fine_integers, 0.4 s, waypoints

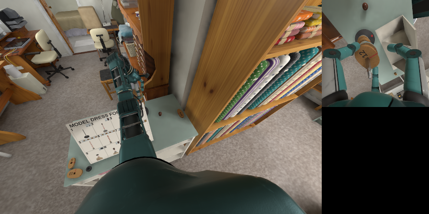R 632 -95 1035, -22 0 -98, -50 86 11, 79, tips 0 -50 152, 36 21 152, -44 26 152. Base. Head -24 52. Camera 99 -31 1543, 56 -25 -79, -41 -91 0
63222,-9497,103486,7795,-28223,-851,7854,0,-5034,15239,3573,2063,15182,-4426,2556,15249,0,0,0,-4212,9101

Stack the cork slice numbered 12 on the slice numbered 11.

63219,-9535,101709,7782,-28253,-822,6451,0,-4390,15229,3635,2066,15203,-3535,1761,15148,6,0,-10,-4212,9101
